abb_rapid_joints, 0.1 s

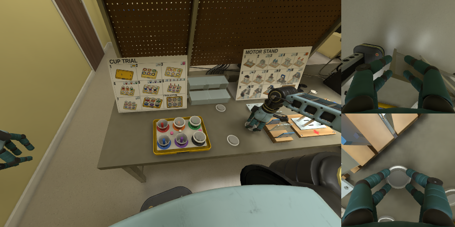R joints 98 104 -118 98 -95 70 45, 315 -558 20, 0 0 -100, -65 76 0, 31, tips 19 -23 131, 19 24 131, -19 24 131, -19 -24 131. L joints 75 86 -71 109 -90 94 32, 409 420 161, 0 0 -100, 98 17 0, 24, tips 19 20 131, 19 -20 131, -19 -20 131, -19 20 131. Torso joints 674. Base. Head -18 52. Camera 123 -23 567, 58 -19 -79, -31 -95 0
T_ROB_R: MoveAbsJ [98.3,104.1,-117.9,98.4,-95.3,70.5,45.5], vmax, fine, tool0;
T_ROB_R: g_MoveTo 31.1;
T_ROB_R: Set_thumb [19.0,-23.4,130.9];
T_ROB_R: Set_index [18.6,23.8,131.0];
T_ROB_R: Set_middle [-18.6,24.3,130.8];
T_ROB_R: Set_ring [-18.6,-23.5,131.1];
T_ROB_L: MoveAbsJ [75.4,86.2,-71.4,108.5,-89.7,94.0,32.2], vmax, fine, tool0;
T_ROB_L: g_MoveTo 23.7;
T_ROB_L: Set_thumb [18.6,20.0,131.1];
T_ROB_L: Set_index [18.6,-19.9,131.0];
T_ROB_L: Set_middle [-18.6,-20.2,131.2];
T_ROB_L: Set_ring [-18.6,19.6,130.9];
Set_torso [674.2];
Set_base [0.0,0.0,0.0];
Set_head [-18.1,52.1];

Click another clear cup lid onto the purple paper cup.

T_ROB_R: MoveAbsJ [98.5,105.0,-116.2,99.9,-95.6,72.5,46.0], vmax, fine, tool0;
T_ROB_R: g_MoveTo 16.1;
T_ROB_R: Set_thumb [18.9,-15.5,128.9];
T_ROB_R: Set_index [18.6,11.0,127.5];
T_ROB_R: Set_middle [-18.6,11.9,127.4];
T_ROB_R: Set_ring [-18.6,-10.4,126.8];
T_ROB_L: MoveAbsJ [75.4,86.3,-71.3,108.6,-89.7,94.0,32.2], vmax, fine, tool0;
T_ROB_L: Set_middle [-18.6,-19.9,130.8];
T_ROB_L: Set_ring [-18.6,19.6,130.6];
